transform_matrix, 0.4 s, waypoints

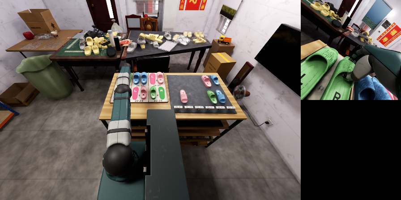R 175 -843 57, 12 -21 -97, -2 -98 21, 39, tips 15 19 124, 21 73 126, 4 73 125. Base. Head -90 50. Camera -60 96 746, 0 -64 -77, -100 0 0
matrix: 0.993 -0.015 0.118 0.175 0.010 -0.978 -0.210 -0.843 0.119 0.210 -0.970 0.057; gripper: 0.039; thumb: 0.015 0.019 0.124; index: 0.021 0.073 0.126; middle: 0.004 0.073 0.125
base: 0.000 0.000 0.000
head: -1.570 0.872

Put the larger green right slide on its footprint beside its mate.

matrix: 0.993 -0.016 0.117 0.175 0.010 -0.977 -0.214 -0.843 0.118 0.214 -0.970 0.057; gripper: 0.050; thumb: 0.015 0.011 0.124; index: 0.021 0.082 0.125; middle: 0.004 0.082 0.125
